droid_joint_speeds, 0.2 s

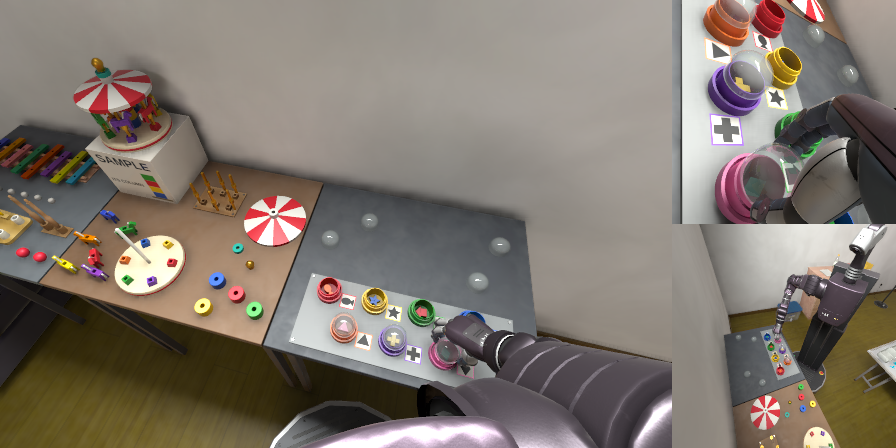R joints -65 43 15 131 30 -30 6, 192 -283 55, 0 0 -100, 96 26 0, 40, tips 12 13 104, 20 66 105, 5 65 105, -9 36 47, -18 35 43. Torso joints 718. Base. Head -20 54. Camera 117 -28 680, 55 -20 -81, -34 -94 0

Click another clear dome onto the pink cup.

[0.02, 0.02, -0.02, -0.05, 0.01, 0.04, -0.01, 0.70, 0.000, 0.000, 0.000, 0.000, 0.000, 0.000, 0.000, 0.000, 0.000, 0.000, 0.000, 0.000, 0.000, 0.000, 0.000, 0.000, 0.000, 0.000, 0.00, 0.00, 0.00]
